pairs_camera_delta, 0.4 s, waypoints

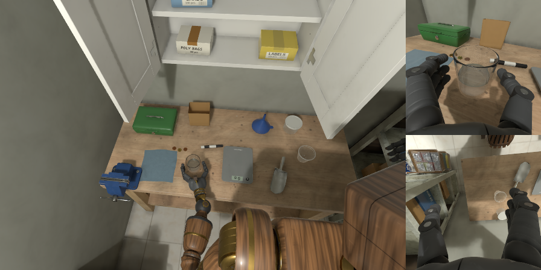R 742 70 751, 2 52 85, -99 -9 8, 126, tips 0 -75 145, 23 74 147, 0 74 147, -23 74 147. L -51 170 1168, -22 -75 62, 97 -21 10, 93, tips 0 56 145, 23 -54 147, 0 -54 147, -23 -54 147. Camera 1145, -2 -52 -85

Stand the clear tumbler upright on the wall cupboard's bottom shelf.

R: position x=+0 y=+0 z=+0 | L: position x=-5 y=-15 z=+12 rotation rx=-0.1 ry=+0.0 rz=-0.1 grip=-29 thumb thumb_x=+0 thumb_y=-6 thumb_z=+0 index index_x=+0 index_y=+21 index_z=+0 middle middle_x=+0 middle_y=+21 middle_z=+0 ring ring_x=+0 ring_y=+21 ring_z=+0
